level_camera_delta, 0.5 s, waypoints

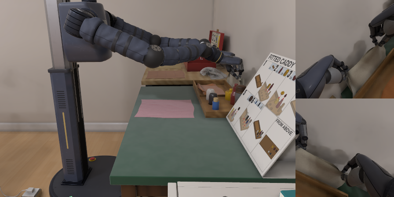R 442 286 1276, 40 91 7, 91 -39 -11, 0, tips 13 39 123, 17 52 124, 7 45 63, -10 43 56, -22 42 51. L 467 292 1455, 31 91 -28, -83 40 39, 0, tips 17 -56 120, 26 -59 128, 5 -40 120, -10 -44 55, -22 -42 50. Base. Camera 1150, -1 29 96, 100 3 0

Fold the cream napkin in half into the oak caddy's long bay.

R465511502500497505500t505526488i504476487m500500501r500500500l500500500 L463509502502497504500t499498499i495516495m500497501r500501501l500500500 B500500500
